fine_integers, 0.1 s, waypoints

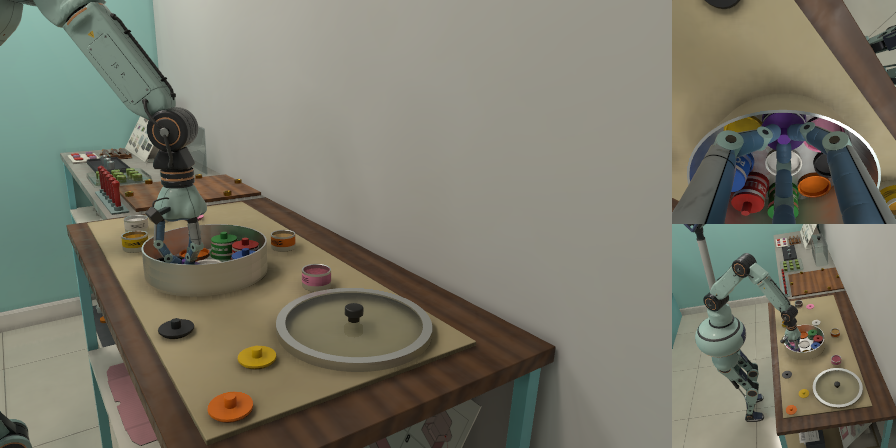R 424 -265 69, 1 -1 -100, -26 97 -1, 10, tips 0 -13 146, 11 7 146, -12 7 146. Base. Camera 162 -1221 444, 51 81 -30, 85 -53 1
42412,-26529,6884,-4092,31102,-120,1015,0,-1298,14577,1108,654,14566,-1169,653,14574,0,0,0

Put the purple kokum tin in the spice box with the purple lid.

42410,-26531,6881,-3983,31124,-36,1280,0,-1511,14581,1313,755,14570,-1376,755,14579,-19,-5,1
